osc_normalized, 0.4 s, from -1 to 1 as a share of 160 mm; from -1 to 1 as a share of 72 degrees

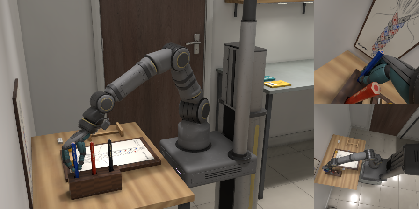R 559 205 94, 0 26 -97, 100 -1 0, 4, tips 13 30 105, 18 48 106, 4 45 105. Base. Camera 639 1172 613, -32 -89 -32, -94 34 -1

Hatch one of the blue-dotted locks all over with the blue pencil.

[-0.032, -0.189, 0.317, 0.045, -0.009, 0.032, 1.00, 0.000, 0.000, 0.000, 0.000, 0.000, 0.000, 0.000, 0.000, 0.000, 0.000, 0.000, 0.000]
